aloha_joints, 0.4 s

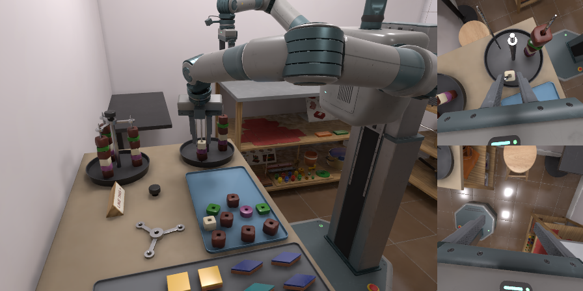R joints -6 114 17 124 -64 85 -142, 408 -444 237, 0 0 -100, 0 -100 0, 128. L joints 103 21 -109 92 -66 61 -41, 613 -12 94, -8 -31 -95, -97 24 0, 36. Torso joints 678. Base. Camera 775 837 496, -23 -87 -44, -97 25 1
[1.797, 0.362, -1.895, 1.602, -1.144, 1.067, -0.712, 0.28, -0.105, 1.994, 0.301, 2.166, -1.122, 1.480, -2.480, 1.00, 0.678, 0.000, 0.000, 0.000]

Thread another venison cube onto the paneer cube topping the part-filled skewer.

[1.850, 0.572, -1.912, 1.735, -1.141, 1.103, -0.751, 0.32, -0.105, 1.995, 0.303, 2.165, -1.120, 1.481, -2.480, 1.00, 0.677, 0.000, 0.000, 0.000]
